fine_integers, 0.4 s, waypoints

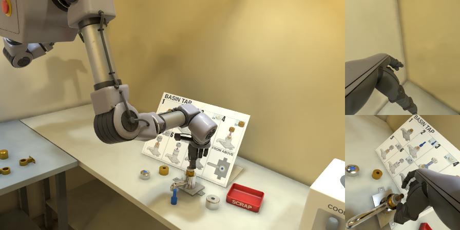R 394 -355 100, 0 0 -100, 79 61 0, 25, tips 15 18 108, 23 72 109, 5 44 74, -11 40 66, -27 38 59. L 536 447 426, 46 -18 -87, -52 -85 -10, 96, tips 15 12 123, 26 -105 124, 5 -106 125, -16 -106 122, -40 -102 103. Base. Camera -436 -921 671, 72 59 -36, 66 -75 8
39439,-35522,10037,-13818,-28165,-12,2459,1543,1837,10839,2322,7225,10908,500,4367,7428,-1128,3971,6564,-2708,3775,5930,53572,44660,42644,28755,-8476,7853,9600,1500,1197,12309,2592,-10541,12444,500,-10618,12530,-1612,-10634,12168,-3972,-10202,10319,0,0,0

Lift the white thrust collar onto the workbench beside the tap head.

39403,-35507,8080,-13820,-28171,-6,2440,1537,1888,10835,2331,7321,10943,500,4309,7489,-1157,4034,6509,-2709,3774,5939,53591,44657,42655,28752,-8477,7856,9600,1500,1195,12310,2592,-10540,12445,500,-10616,12531,-1612,-10634,12168,-3972,-10201,10319,-13,-9,0
